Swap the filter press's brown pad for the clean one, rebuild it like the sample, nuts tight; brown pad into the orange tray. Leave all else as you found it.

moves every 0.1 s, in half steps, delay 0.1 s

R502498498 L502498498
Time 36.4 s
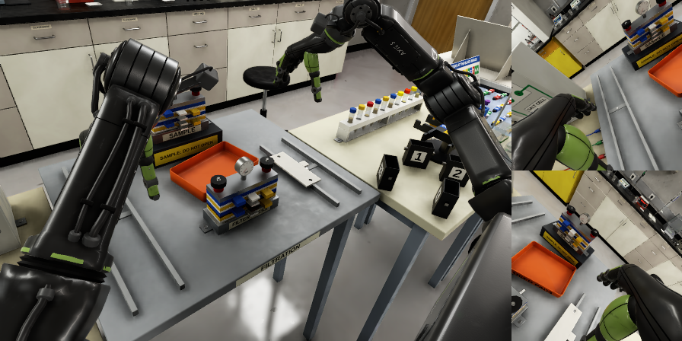C536 R531575432500600500427500569096t515488623i521606624m504606625r487607622l472604602e612569416 L457584355500600500573500431096t515512623i521394624m504394625r487393622l472396602e467573272

Lm500502500
Li498500500m500519499r500511501l500502501
Li496500500m500544485r500542494l502524507
Li495500500m501556462r502564467l506554496
Lm502543456r503552448l507562468
Li498500500m502519468r502525453l504539454
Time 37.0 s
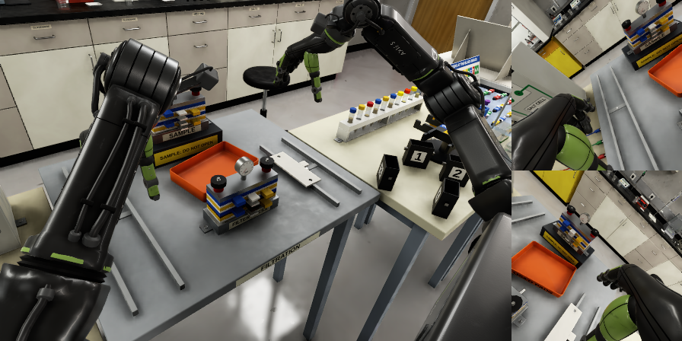C536 R531575432500600500427500569096t515488623i521606624m504606625r487607622l472604602e612569416 L457584355500600500573500431074t515512623i516395624m505452592r489456592l477449599e467573272

Lr501504475l502513465
Lm501501494l501500485
Lm500500495r500500498l501500497
Rm500498500 Lr500500498l501500498
Ri498500500m500481499r500489501l500498501 Ll500500498
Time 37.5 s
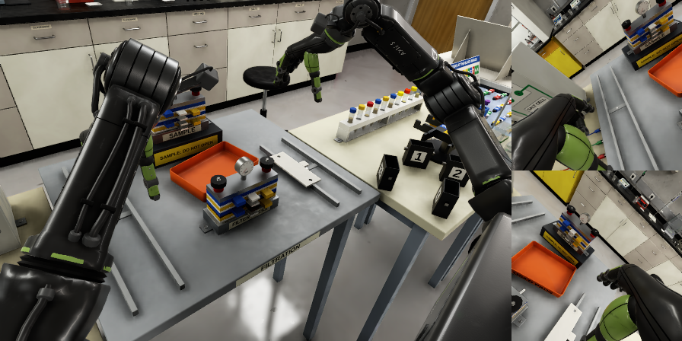C536 R531575432500600500427500569096t515488623i521606624m504606625r487607622l472604602e612569416 L457584355500600500573500431072t515512623i516395624m506456576r490460567l479461563e467573272

Ri496500500m500456485r500458494l502476507
Ri495500500m502444462r502436467l506446496 Ll500500498
Rm502457456r503448447l507438468
Ri498500500m502481468r502476454l504461454
Rm501495486r501496475l502487462 Ll500500499
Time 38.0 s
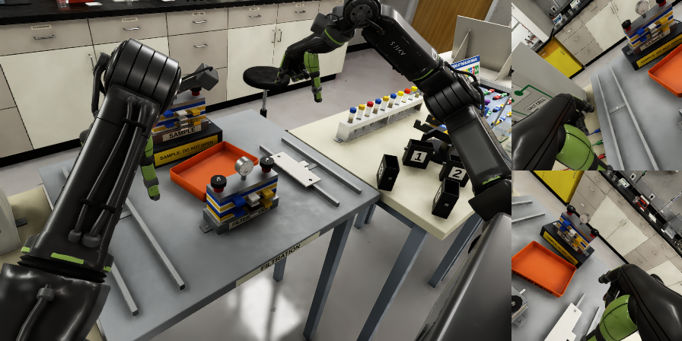C536 R531575432500600500427500569072t515488623i516604624m506545586r490540581l478542588e612569416 L457584355500600500573500431072t515512623i516395624m506456574r490460566l479461561e467573272

Rm500499493r500500493l500501483
Rm500500495
Rr500500498l501500498
R500498496498500502500
R496500492496502504500
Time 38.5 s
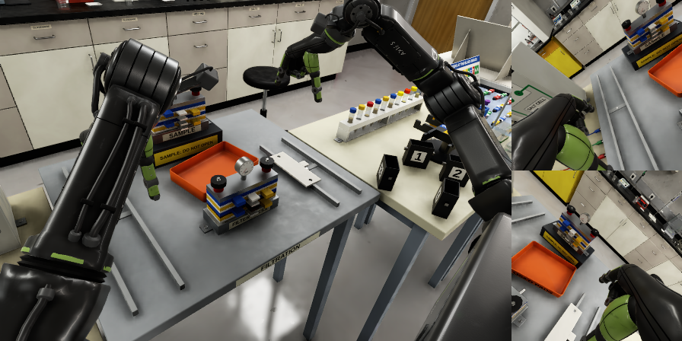C536 R531575432500600500427500569072t515488623i516605624m506544575r490540567l479539560e612569416 L457584355500600500573500431072t515512623i516395624m506456574r490460566l478461560e467573272

R494502488492504506500
R489504482488504506500
R487504478484504509500e502502500
R485504474480506513500e504504502
R485504470476508513500e504504502
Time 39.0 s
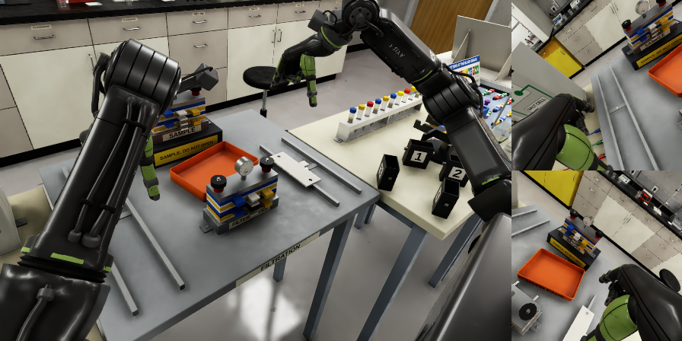C536 R527577427493599489430503571072t515488623i516605624m506544574r490540566l479539560e612570416 L457584355500600500573500431072t515512623i516395624m506456574r490460566l478461560e467573272

R481506467472510515500e502506502
R479506463468510515500e502508502
R479504459462512515500e502510504
R479502455458514515500e502510504
R480500451454516513500e504512504
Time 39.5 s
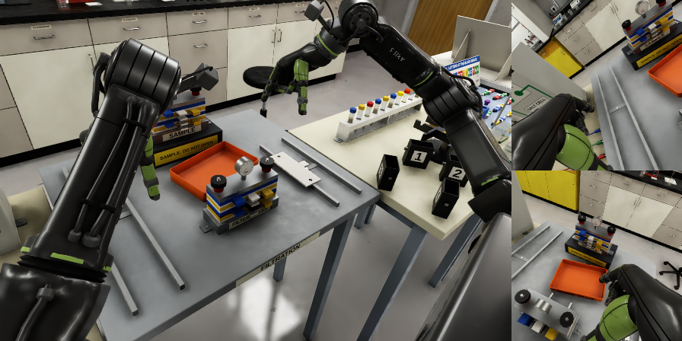C536 R521578416477589461436516575072t515488623i516605624m506544574r490540566l479539560e613572417 L457584355500600500573500431072t515512623i516395624m506456574r490460566l478461560e467573272

R480496449448518512500e504508502
R480492447444520512500e504512504
R482490447440522508500e504514504
R484486446434524504500e504514504
R486480446430524502500e504514504
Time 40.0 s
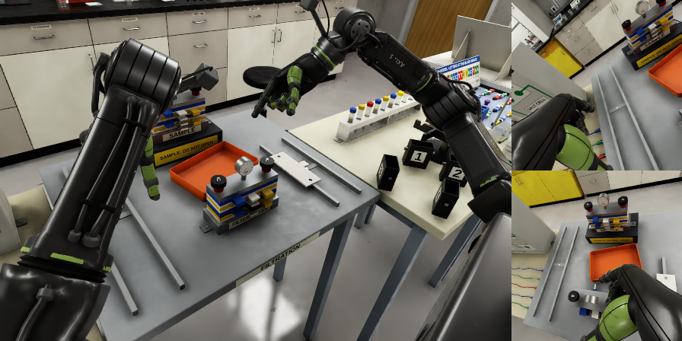C536 R515576401459557429447549569072t515488623i516605624m506544574r490540566l479539560e614574418 L457584355500600500573500431072t515512623i516395624m506456574r490460566l478461560e467573272

R486476448426524498500e506514504
R489476454420526493500e506514504
R493472460416526487500e506516504
R493470466413526483500e508518504
R491462476411526481500e508510502
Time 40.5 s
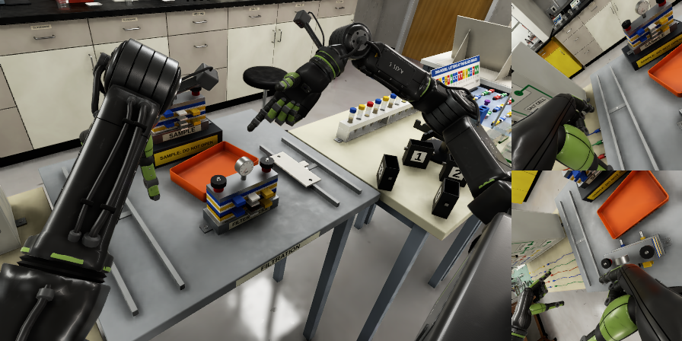C536 R510567388441500420465590526072t515488623i516605624m506544574r490540566l479539560e616578419 L457584355500600500573500431072t515512623i516395624m506456574r490460566l478461560e467573272

R492450492407530481500e512506502
R492440510405532479500e516506501
R491436526401532479500e516500499
R493436540399530479500e518500499
R498440548395528479500e520500499
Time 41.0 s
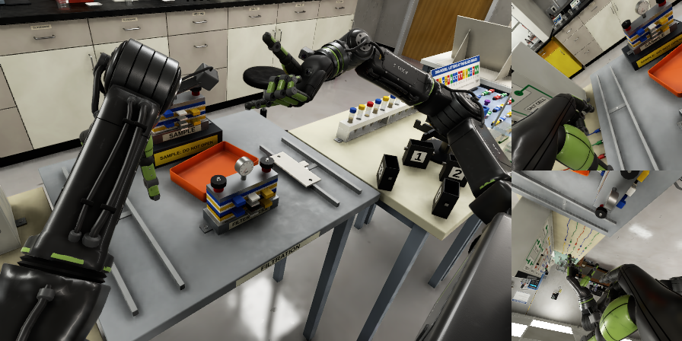C536 R507551392417457463480583448072t515488623i516605624m506544574r490540566l479539560e620580419 L457584355500600500573500431072t515512623i516395624m506456574r490460566l478461560e467573272

R500446552391524480500e518500499
R504454556389520480500e518500499
R506462560387516482500e522496497
R508470564383512486500
R512476566384508488500
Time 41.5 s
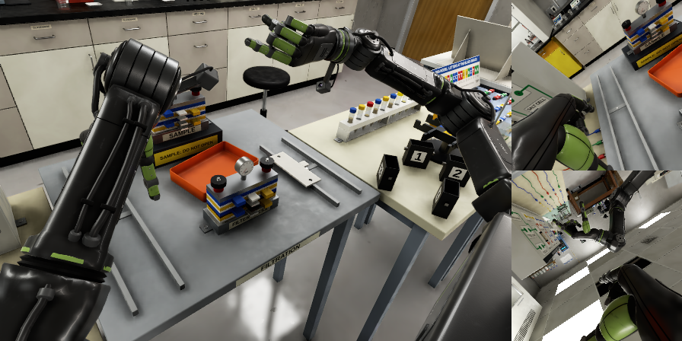C536 R506538411408470525474502404072t515488623i516605624m506544574r490540566l479539560e626579418 L457584355500600500573500431072t515512623i516395624m506456574r490460566l478461560e467573272

R514482566384506490500
R516490566382506494500
R516496564380506498500
R506502558388510502500
R489508538412516501500
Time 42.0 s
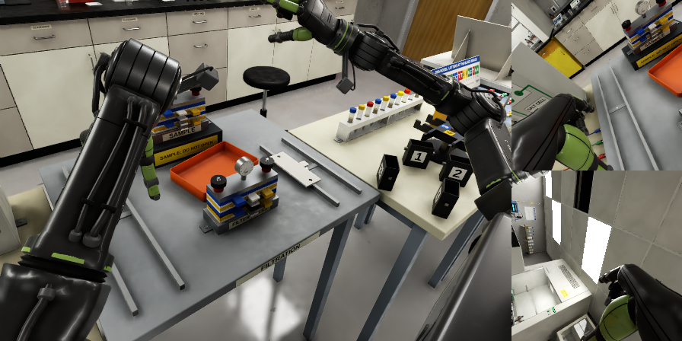C536 R510538430409517538467416458072t515488623i516605624m506544574r490540566l479539560e631578417 L457584355500600500573500431072t515512623i516395624m506456574r490460566l478461560e467573272

R475520517436520494500
R472532503450520486500
R476542493455520481500e470490501
R482552487457520477500e466494501
R485562480459516473500e468496501
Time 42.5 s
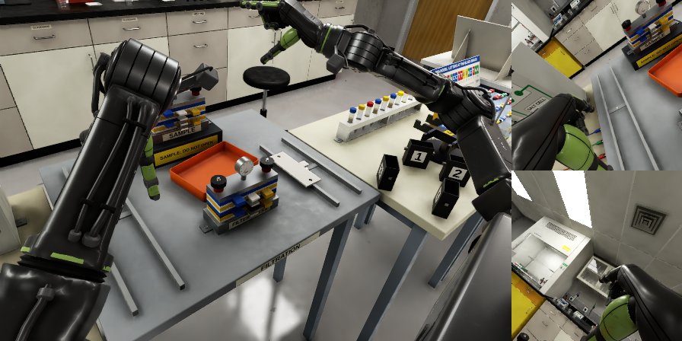C536 R504548433419547535456412517072t515488623i516605624m506544574r490540566l479539560e625577418 L457584355500600500573500431072t515512623i516395624m506456574r490460566l478461560e467573272

R491564474463514469500e470492499
R497568468467514467500e470494499
R505568462469512465500e472496499
R511564458471508465500e472492497
R517562457475508465500e476492497
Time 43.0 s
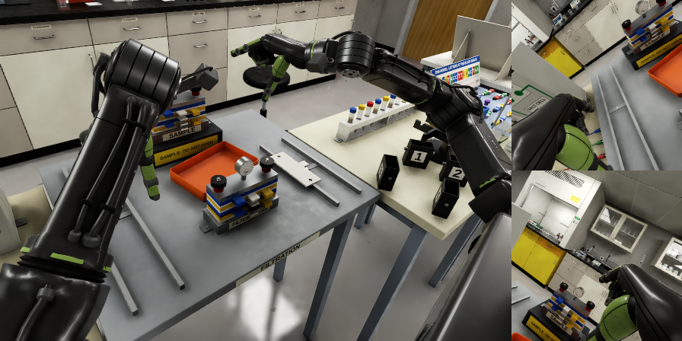C536 R504568425443579523437440549072t515488623i516605624m506544574r490540566l479539560e617576418 L457584355500600500573500431072t515512623i516395624m506456574r490460566l478461560e467573272

R521558455479506465500e476494497
R525550457483504467500e478494497
R527546457485504466500e478500499
R529540459487502468500
R529534463489500472500
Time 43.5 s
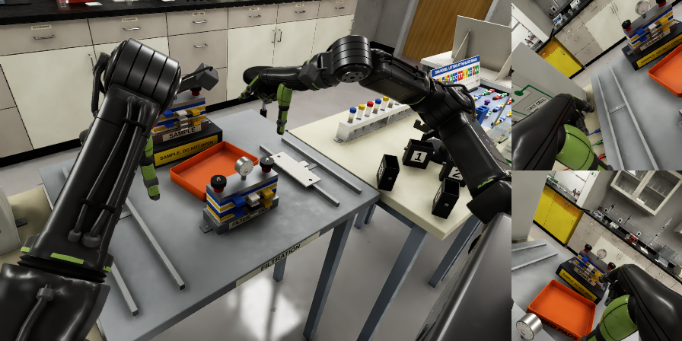C536 R511584413472595509426472561072t515488623i516605624m506544574r490540566l479539560e611574417 L457584355500600500573500431072t515512623i516395624m506456574r490460566l478461560e467573272

R529528467491500474500
R527524471491502476500
R523518475493500480500e484502499
R521512479495500484500e486504498
R517510483496500486500
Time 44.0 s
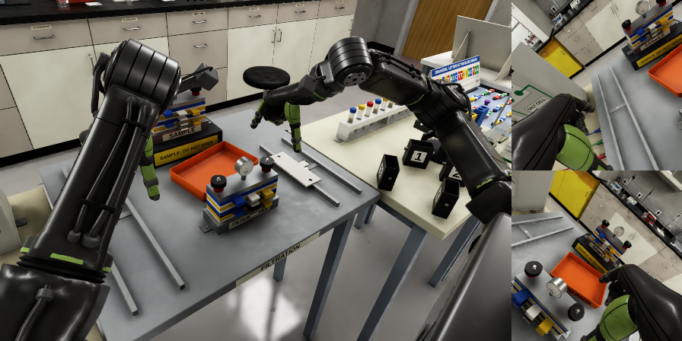C536 R519592405493600502422493562072t515488623i516605624m506544574r490540566l479539560e608574417 L457584355500600500573500431072t515512623i516395624m506456574r490460566l478461560e467573272

R514506488498500490500
R510502492500500494500
R506500494500500496500
hold
hold
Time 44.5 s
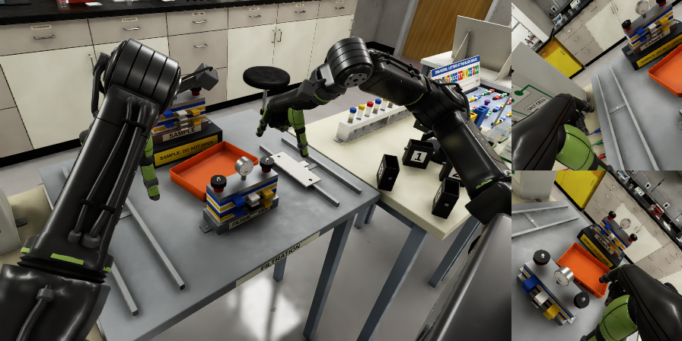C536 R522594402500600500422500562072t515488623i516605624m506544574r490540566l479539560e606573416 L457584355500600500573500431072t515512623i516395624m506456574r490460566l478461560e467573272

R502498500
hold
hold
hold
R502496498
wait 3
R502516498t500511501i499489501 L506500502500504500500t500489501i500511501
R504530498500498502500 L512502508500510500500t500488501
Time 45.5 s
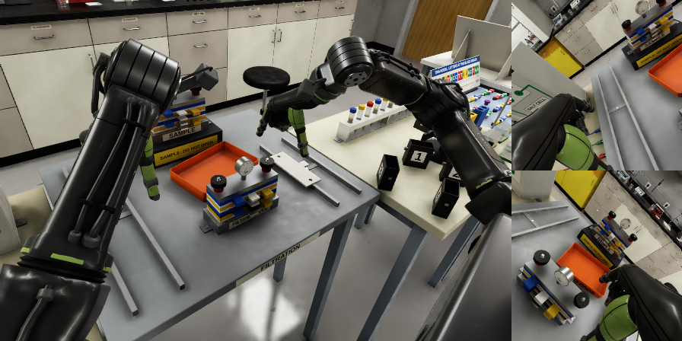C536 R522593402500600500422500562072t515488623i516605624m506544574r490540566l479539560e606573416 L457584355500600500573500431072t515512623i516395624m506456574r490460566l478461560e467573272

R504522500t500513501i500487501 L523508517500520500500t500487501i500513501
R502506500t500512500i500487500 L531512523500528500500t500488500i500513500
Rt500513500i500487500 L535514525500532500500t500487500i500514500
Rt500512500i500488500 L537514527502534500500t500488500i500512500
Rt500506500i500495500l500500499 L539514529502536500500t500493500i500505500
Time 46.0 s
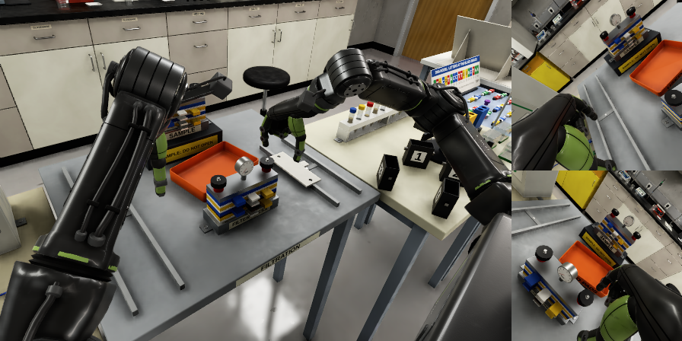C536 R522598402499600500421499562042t515507624i515585625m506544574r490540566l479539560e607576417 L463587360500600499557499418042t515493624i516416625m506456574r490460566l478461560e466575274

Rt501520498i502481498m500500497r500501498l500500498 L539514529500534500500t501480497i501519497m500500497r500499498l501499498
Rt500503500i500499500m501500500r500501500l500501500 L539514529500534500500t500499500i500503500m500500499r500499500l501500500
Rt501511499i501489499m500500499r500501499l500500499 L539514529502534500500t501485498i501515498m500500498r500499499l500499498
Rt499493501i499508501m500500502r500500501l500500501 L537516527502536500500t499507501i499491501m500500502r500500501l500500501
L537516527500536500500e503512520
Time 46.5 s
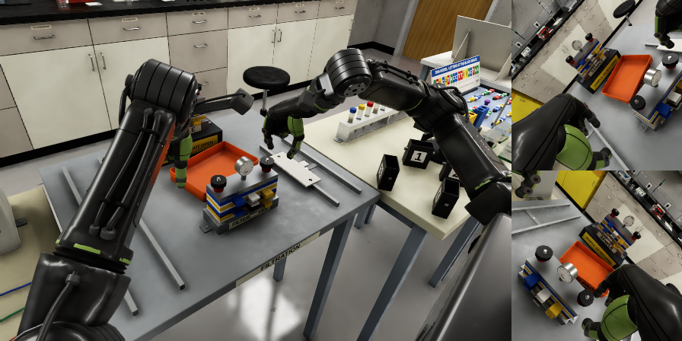C536 R522598402499600500421500562020t516522624i516571625m506544573r490541565l479539559e607576417 L474592369500600500524500403018t516477624i516432624m506456573r490459565l479461559e467581281

Rm500500501 L539514529500534500500e505510524
Rt500497500 L539514529500534500500e507510530
L535516527500534500500
L531512523500530500500
L525508515500522500500
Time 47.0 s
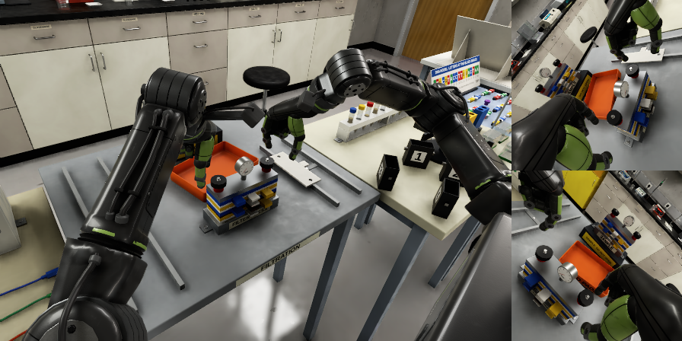C536 R522598402499600500421500562030t515516625i515578626m506544574r490540566l479539560e607576417 L483596377500600500494500400030t515484624i515422625m506456574r490460566l479461560e468583287

L516504509502514500500
hold
L502498500
L502498498
hold
hold
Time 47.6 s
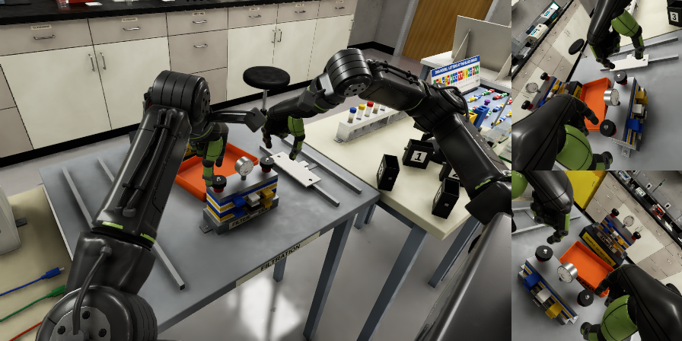C536 R522598402499600500421500562030t515515625i515578626m506544574r490540566l479539560e607576417 L487598380500600501482500402030t515484624i515422625m506456574r490460566l479461560e469584290

R502502498 L500502498
R502506498 L500508498
R500512500500502498500 L500514498498500500500
R500514500 L500518498
R500512498 L502516500
R502508498 L502510498
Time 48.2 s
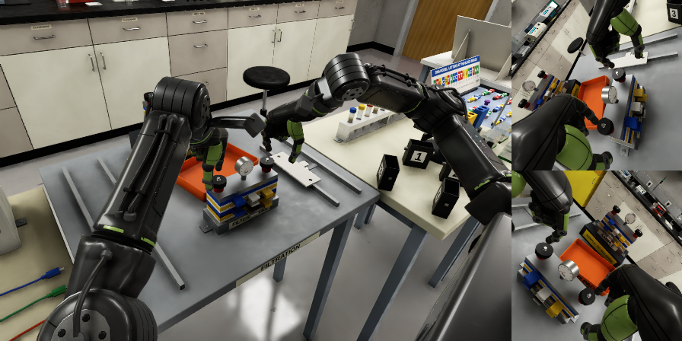C536 R522600402500600500422500562030t515515625i515578626m506544574r490540566l479539560e607577417 L487601380500600500482500402030t515484624i515422625m506456574r490460566l479461560e469586290

R502506498 L502504498
L500502498
R502502498 L500502498
R502502498 L500502498
R500502498 L502502498
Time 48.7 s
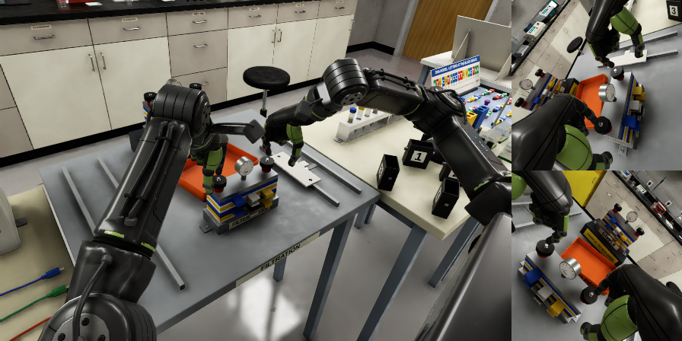C536 R522602402500600500422500562030t515515625i515578626m506544574r490540566l479539560e608578418 L487603380500600500482500402030t515484624i515422625m506456574r490460566l479461560e469587290

L502502498
R500500498
R502502498 L500502498
R502502498
R502502498 L502502498
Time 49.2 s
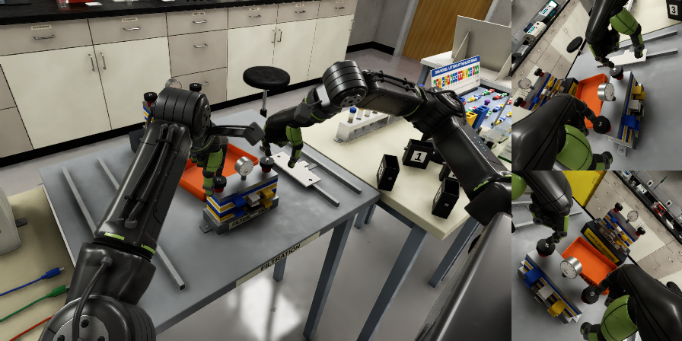C536 R522604402500600500422500562030t515515625i515578626m506544574r490540566l479539560e608578418 L487605380500600500482499402030t515484624i515422625m506456574r490460566l479461560e468588290

L502502498
R500500498 L500502498
R500500498
hold
hold
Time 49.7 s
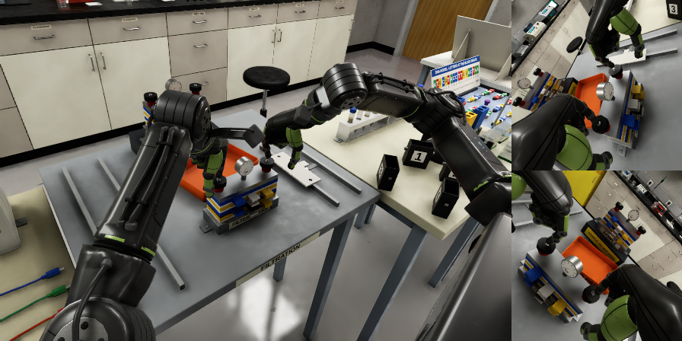C536 R522604402500600500422500562030t515515625i515578626m506544574r490540566l479539560e608579418 L487605380500600500482500402030t515484624i515422625m506456574r490460566l479461560e468588290

Li500500501
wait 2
R500500498 L500502498
R500502498 Li499499500
R502502498
R502502498
hold
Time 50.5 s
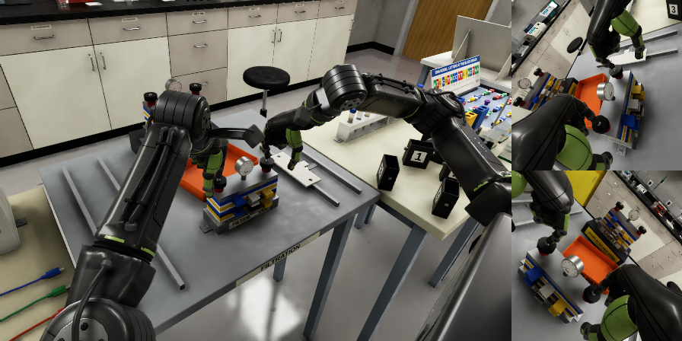C536 R522605402500600500422500562031t515515625i515579626m506544574r490540566l479539560e608579418 L487605380500600500482500402030t515484624i515422626m506456574r490460566l479461560e468588289

R500502498
hold
Li500499499
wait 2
R500496500500504500500 L502496500500504500500i500499500
R496492502500508500500 L502492504500508500500
R490492506500520500500 L504492512500518500500
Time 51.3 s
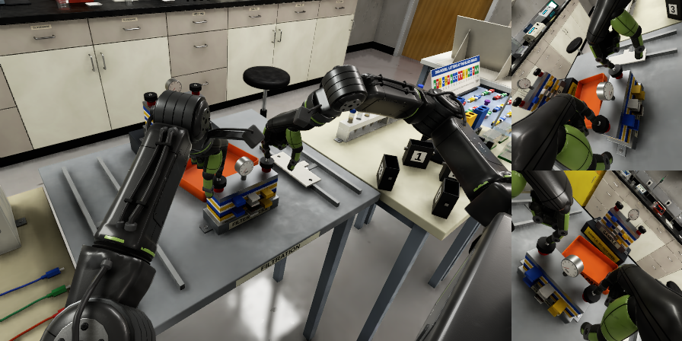C536 R522605403500600500423500563030t515515625i515578626m506544574r490540566l479539560e608579418 L487605380500600500481500402031t515484624i515422625m506456574r490460566l479461560e468588290

R484496513500530500500 L507494518500528500500
R480498515500534500500 L507498522500534500500i500501500
R480502515500536500500 L507500522500532500500
R484506511500530500500 L505504518500528500500
R490510506500522500500 L504510510500522500500
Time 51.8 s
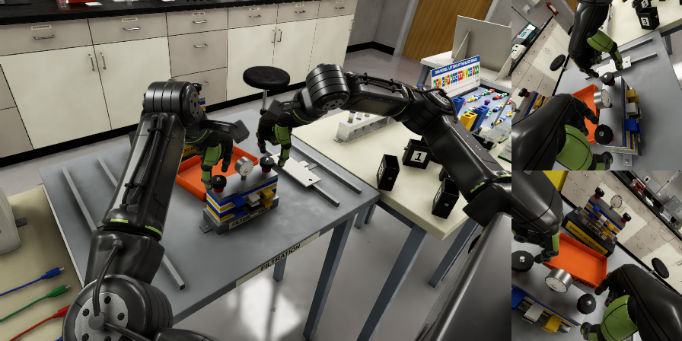C536 R517605406500600500442500582030t515515625i515578626m506544574r490540566l479539560e600577416 L488605385500600500458500409031t515484624i515422625m506456574r490460566l479461560e472589298

R496518502500516500500 L504518504500514500500
R500522500500510500500 L502520500500508500500
R500516498 L500516500500504500500
R500508498 L500510500
L502504498
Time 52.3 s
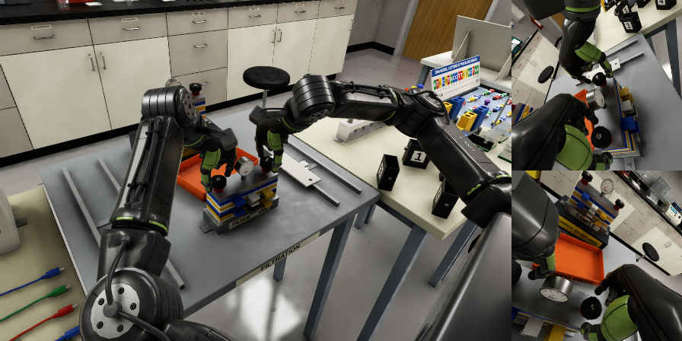C536 R516609407500600499454501589030t515515625i515578626m506544574r490540566l479539560e596578415 L488609387500600499446500416031t515484624i515422625m506456574r490460566l479461560e473591301

R502500498
hold
hold
hold
R500498498500502500500
hold
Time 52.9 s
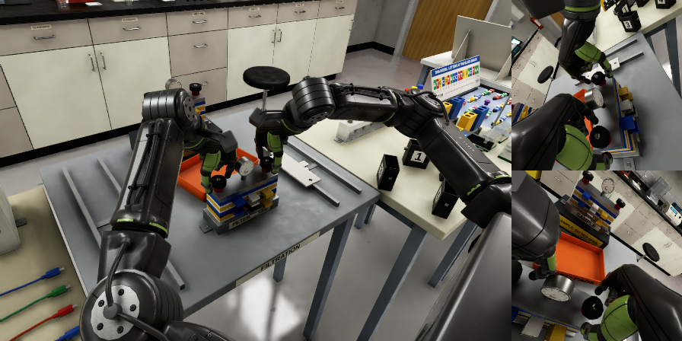C536 R516610407500600499453501589030t515515625i515578626m506544574r490540566l479539560e596579415 L488610387500600499446499416031t515484624i515422625m506456574r490460566l479461560e473592301

L502496496
hold
hold
hold
R502496498502498500500t500512500i500488500 L500496500t500488500i500511500
Rt500506499i500495499 L500496500502500502500
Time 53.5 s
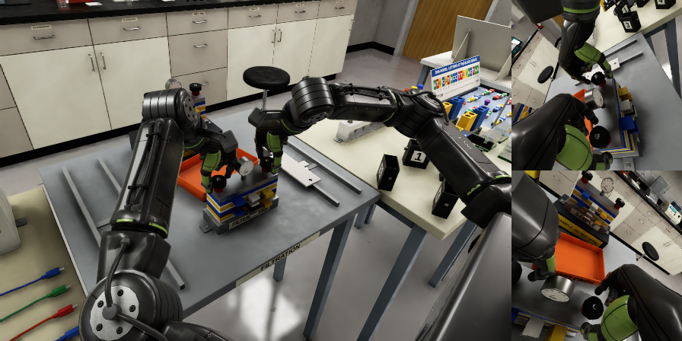C536 R516610407500600499454501589030t515516625i515578626m506544574r490540566l479539560e596579415 L488610387500600499446500416030t515484624i515422625m506456574r490460566l479461560e473592300

R502496498t500505500i500496500 Li500511500
Rt500502499i500497499 Lt501497499i501503499m500500499
Rt501508499i501490499m500500498r500500499l500500499 Lt501492498i501507498m500500497r500500498l500500498
Rt501515497i502484497m500500497r500500497l501500497 Lt502486496i502513496r500500497l501500497
Rt501517496i502484496m500500497 Lt501485496m500500497
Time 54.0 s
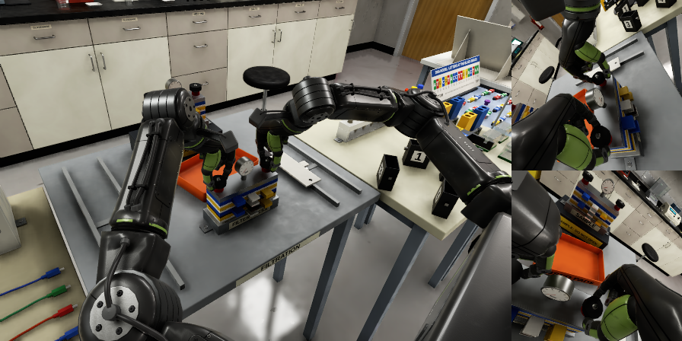C536 R516610407500600500453500588017t515523624i516567625m506544573r490540566l478539559e596579415 L488610387499600500446500416016t515475624i516432624m506456573r490460565l479461559e473592300

Rt501517496m500500497r500500497 Lt501484496i502514497m500500497r500500497l501499497
Rt501518496i502485496m500500497r500500497l501500497 Lm500500497r500500497
R500498498500498500500m500500497 Lm500500497l500500498
Rm500500497r500500497 Lm500500497r500500497l500500498
Rm500500497r500500497l500500498 L504496500m500500497l500500498
